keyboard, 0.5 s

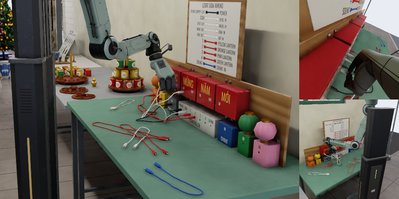R 102 420 1927, 15 96 24, 37 17 -91, 0, tips 22 44 128, 25 65 131, 8 52 88, -13 49 79. Base. Camera 546, 0 23 97, 100 -2 0

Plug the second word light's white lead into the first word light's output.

> w1 thumb 2 12 -6 index 2 -10 -6 middle 0 0 -6 ring 0 0 -4
